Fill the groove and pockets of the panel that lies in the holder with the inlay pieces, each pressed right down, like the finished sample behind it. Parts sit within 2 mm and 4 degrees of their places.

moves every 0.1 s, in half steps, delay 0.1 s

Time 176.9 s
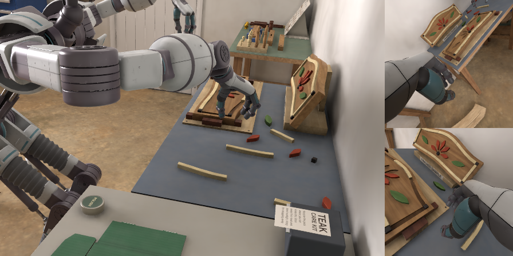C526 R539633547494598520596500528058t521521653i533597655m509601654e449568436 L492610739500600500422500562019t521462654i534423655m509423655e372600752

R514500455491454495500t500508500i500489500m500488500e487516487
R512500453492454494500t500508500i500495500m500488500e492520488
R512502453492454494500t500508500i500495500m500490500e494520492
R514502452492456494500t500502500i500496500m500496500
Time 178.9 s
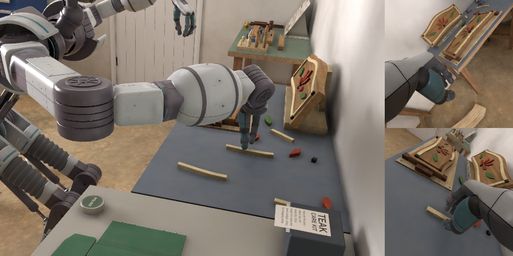C526 R548644518501600500535500594023t522536653i533579655m509580654e447584433 L492609739500600500422500562019t521462654i534423655m509423655e372600753

R499532504t500501500i500499500m500499500
R500524500t500502500i500499500m500499500e500504500
R500512500t500504500i500498500m500498500
Rt500499500i500501500m500501500
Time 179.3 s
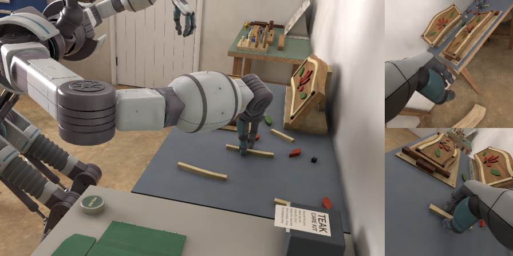C526 R548650519501600500535500594019t522538653i533578654m509578654e447586433 L493609738500600500422500562019t521462654i534423655m509423655e372600753

R500504500t500502500i500499500m500499500
Rt500505499i500497500m500497500
hold
Rm500497499
Rt500503499i500497499m500498499
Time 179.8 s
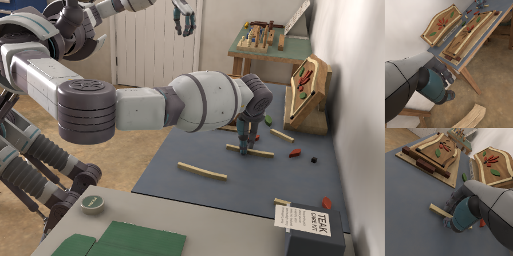C526 R548650519501600500535500594013t522542652i534576654m509576654e448586433 L492609739500600500422500562019t521462654i534423655m509423655e372600753

R498500499t500503499
hold
hold
hold
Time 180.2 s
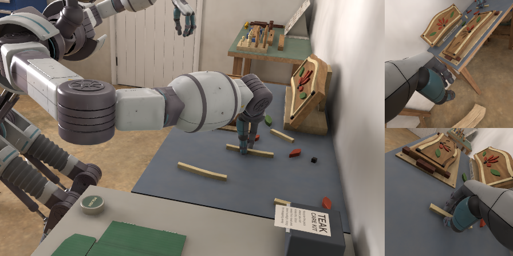C526 R547650519501600500535500594011t522544652i534574654m509575653e447586433 L493610739500600500422500562019t521462654i534423655m509423655e372600753

R500494500
R500486500
R500476500
R500466503500502500500
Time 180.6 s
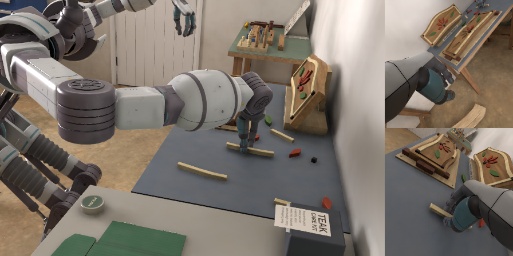C526 R547648519501600500535500594011t521544652i534574654m509575653e447585433 L493609739500600500422500562019t521462654i534423655m509423655e372600753

R501444514500510500500e497468500
R500430531500522503500
R500446557500536503500
R499476580499548502500
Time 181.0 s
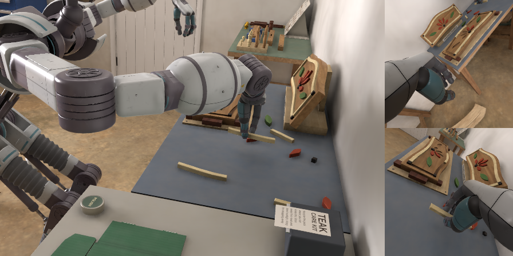C526 R548636523500600500546500589011t521544652i534574654m509575653e447579433 L492609738500600500422500562019t521462654i534423655m509423655e372600752

R503490585500554500500t501503500e522446523
R504496581500556500500
R503500575502556501500m500498500
R502500574503556500500e538480539 Le500498500
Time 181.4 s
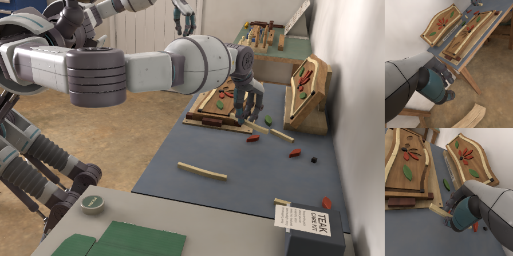C526 R548634541498600501577501564011t522544652i534574654m509575653e452569439 L493610739500600500422500562019t521462654i534423655m509423655e373601753

R502500574501556498500i499498500e546512538
R501502578501560498500t500504499i499497500m500497499e559526551 Le496494499
R501500587501566498500
R499502595501570498500
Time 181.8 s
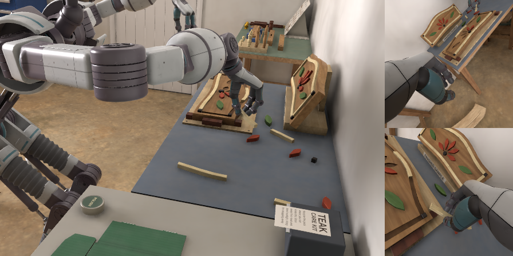C526 R548633558498600504597501525010t522544652i533574654m509574654e462569448 L493609738500600500422500562019t521462654i534423655m509423655e372600753

R500502604501572498500t501505499e584478618
R501500607501570498500e581478634
R500502604498562499500e573488638
R499506590498550499500i500497499e558490625
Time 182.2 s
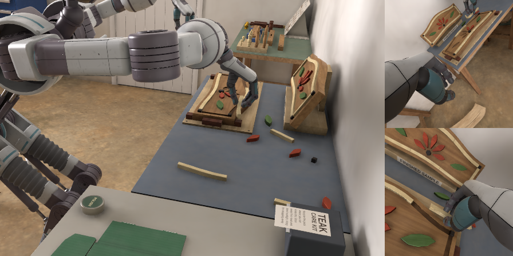C526 R548634580500600507597502474010t522544653i533574655m509574654e479566472 L493610739500600500422500562019t521462654i534423655m509423655e372600753

R499512561498532499500
R500512531498516499500
R501508511
hold
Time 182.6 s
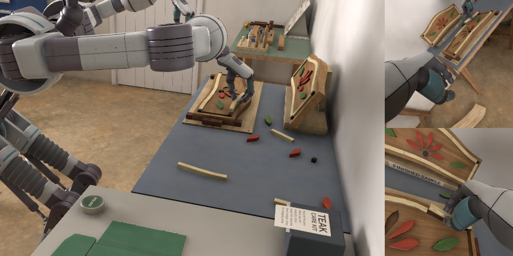C526 R548636591502600507589502454010t522544653i534574654m509574654e487565491 L493610739500600500422500562019t521462654i534423655m509423655e372600753

hold
hold
R499504502499500502500
R499508502
R499510502500500503500
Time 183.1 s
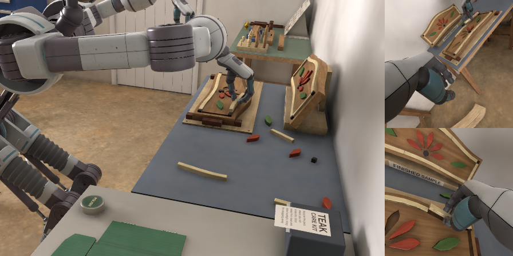C526 R548636592501600506589502454010t522544653i534574654m509574654e488565492 L492609739500600500422500562019t521462654i534423655m509423655e372600753

R500508500
R500506500
R500506497
hold
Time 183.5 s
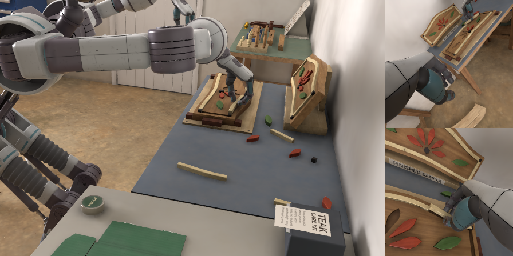C526 R548638592500600506589503454010t522544653i534574654m509574654e488567492 L493609739500600500422500562019t521462654i534423655m509423655e372600753

R500504497
R500504500
R500506500
hold
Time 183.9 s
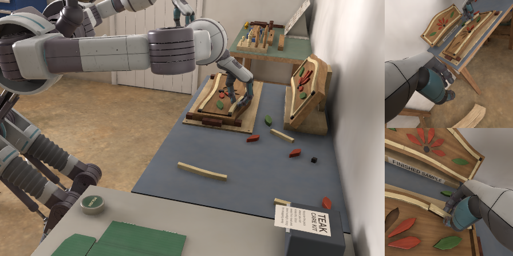C526 R548639591500600506589503454010t522544653i534574654m509574654e488567492 L492609739500600500422500562019t521462654i534423655m509423655e372600753

R500504500
hold
hold
hold
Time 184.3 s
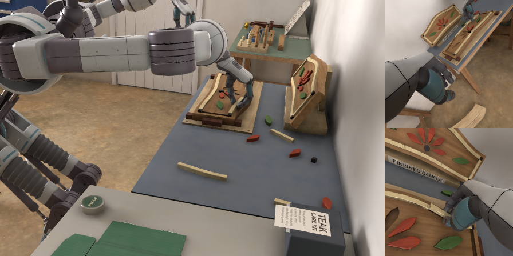C526 R548640591500600506589503454010t522544653i534574654m509574654e488568492 L493609739500600500422500562019t521462654i534423655m509423655e372600753

Rt500503499i500499500m500499500
Rt500501500i500499500m500499500
R500502500t500499500i500501500m500501500
Rt500499500
Rt500499500i500502500m500502500
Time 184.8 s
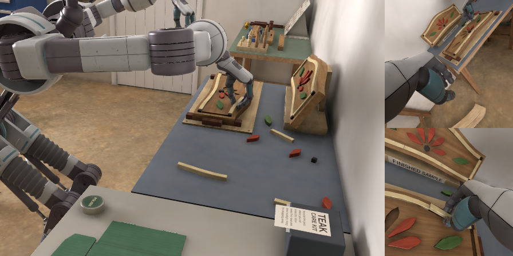C526 R548640591500600506589503454011t522543653i534574655m509574654e488568492 L492609739500600500422500562019t521462654i534423655m509423655e372600753

Rt500499500m500502500
Rt500498500i500502500
hold
R500490500497500500500t500498500
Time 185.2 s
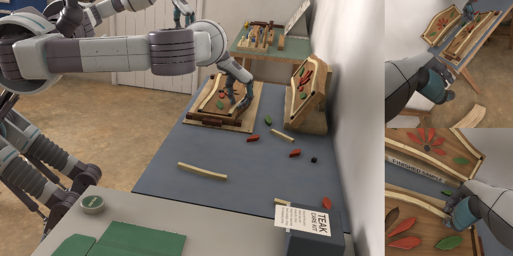C526 R548640591500600506589503454014t522541653i534576655m509576654e488568492 L492609739500600500422500562019t521462654i534423655m509423655e372600753

R499474502t500498500
R489472504496500499500e498474509
R468486505492500501500
R464506506492500501500
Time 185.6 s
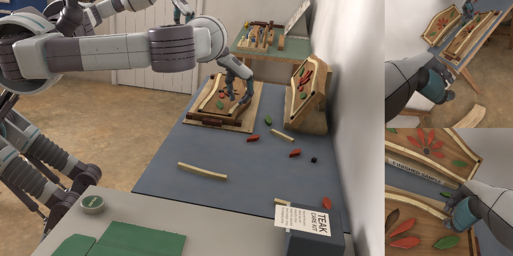C526 R547636592500600504589502454017t521539653i534577655m509577654e488565493 L493610739500600500422500562019t521462654i534423655m509423655e372600753

R481522505
R497524500
hold
hold
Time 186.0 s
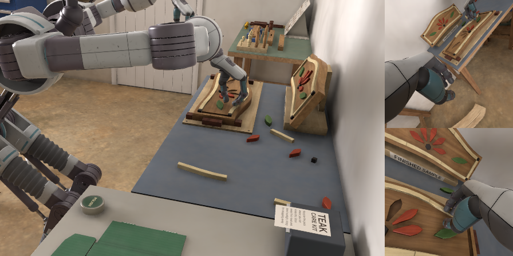C526 R542639592501600501589500454017t521539653i534576654m509577654e488565494 L492610739500600500422500562019t521462654i534423655m509423655e372600753

hold
Ri500502500
R498498499t500497500i500505500m500504500
R499484494i500506500
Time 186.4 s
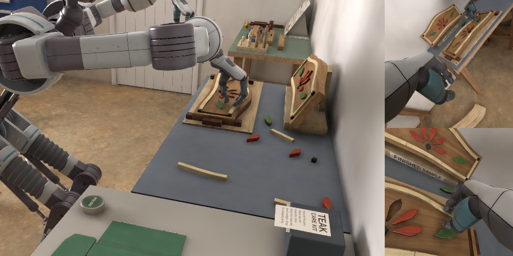C526 R542639592501600501589500454018t521539653i534577654m509577654e488565494 L492609739500600500422500562019t521462654i534423655m509423655e372600753

R504474470500494500500e486484470
R511476434500484500500i500501500e469480428
R516484399500476500500i500499500e452492391
R518492380502470501500e439504372
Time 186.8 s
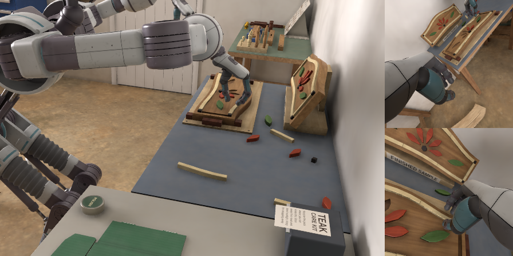C526 R544634583501600500592499462025t521536653i534582654m509581654e485562487 L492610739500600500422500562019t521462654i534423655m509423655e372600753

R519500373502466501500e429514369
R520498374500462500500e419514372
R516504376499460502500e417524383
R519498376502458501500e411524391
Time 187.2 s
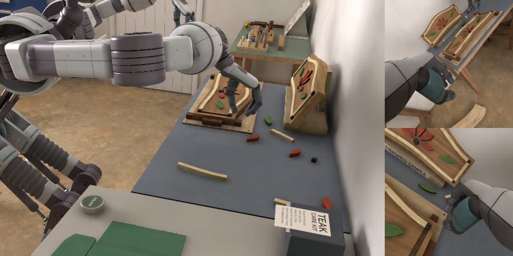C526 R548634556500600500599500488024t521536653i534581654m509581654e471564460 L492610738500600500422500562019t521462654i534423655m509423655e372600752

R519500376502456501500e411528401
R520500374502454501500e415528415
R519500376502452501500e420524427
R518500380503454500500e430526443
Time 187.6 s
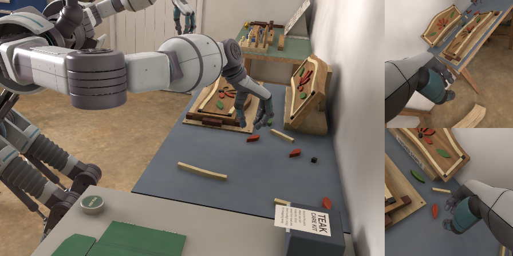C526 R552634529500600499598500521024t521536653i534581654m509581654e452570439 L492609738500600500422500562019t521462654i534423655m509423655e372600753

R518500383503454500500e443526456
R518498383502454501500e457526467
R518502380502456501500e468532476 Le500502500
R518500380502456501500e481534485
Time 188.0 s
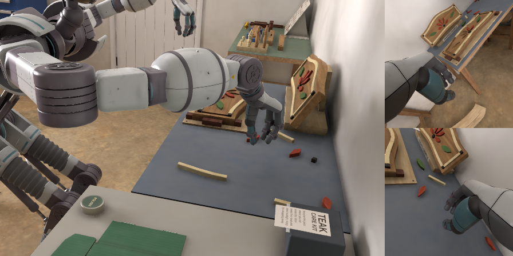C526 R556634503500600499585500553024t521536653i534581654m509581654e439575428 L492610739500600500422500562019t521462654i534423655m509423655e373601753

R519496379503456500500e491528492
R518504377500456500500e509528502
R521500377500458500500e518520510
R519500379500462500500e530516517
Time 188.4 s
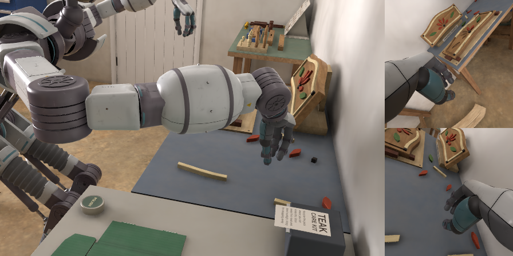C526 R560634476501600500563499577024t521536653i534581654m509581654e437582426 L492609738500600500422500562019t521462654i534423655m509423655e372601753

R518504383499466502500e539514525
R518512393499470502500e547510531
R514524413499476502500e547512531
R509528451497486500500
